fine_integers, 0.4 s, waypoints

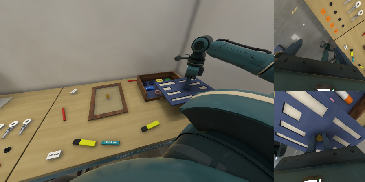R 249 -523 136, -3 0 -100, 36 -93 -1, 21. L 425 445 286, 0 0 -100, 22 -98 0, 110. Base. Head -38 39. Camera 97 -53 435, 61 -48 -64, -62 -78 0
24924,-52322,13592,-30870,-5711,466,2089,42485,44516,28624,-31211,-3422,67,11000,0,0,0,-6682,6887

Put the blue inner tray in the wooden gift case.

41127,-53554,12797,-30915,-5701,960,1321,42464,44546,28650,-31212,-3397,66,11000,11,11,0,-6701,6887
